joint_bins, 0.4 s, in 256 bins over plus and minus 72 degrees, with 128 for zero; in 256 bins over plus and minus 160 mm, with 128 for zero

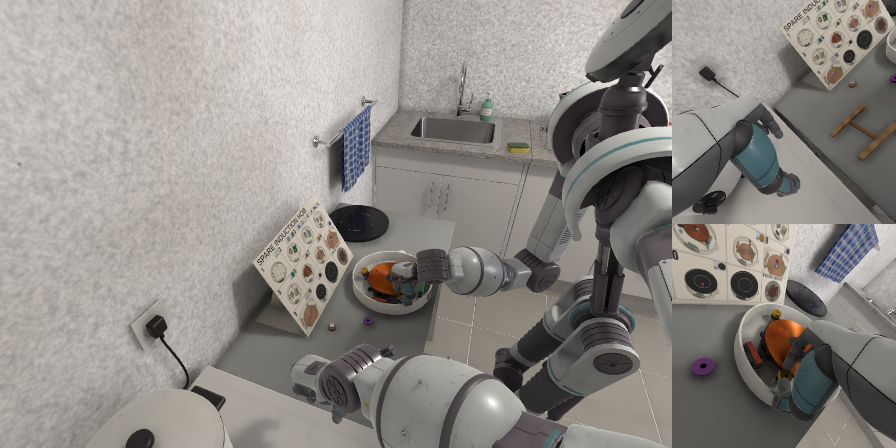R joints 13 0 -43 115 -41 -114 79, 450 17 830, 2 -1 -100, 59 -80 2, 8, tips 26 37 132, 27 76 136, 9 55 79. L joints 28 93 -44 115 71 -27 14, 522 501 955, 1 0 -100, -95 31 -1, 50, tips 21 -10 153, 21 -106 155, 8 -54 93. Torso joints 551. Base. Camera 301 879 1702, 33 -76 -56, -93 -37 -4

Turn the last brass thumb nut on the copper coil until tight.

128 128 128 128 128 128 128 25 129 125 128 127 133 130 128 127 128 128 128 128 128 128 128 128 106 128 128 128 128 128 128 128 128 128 128 128 128 128
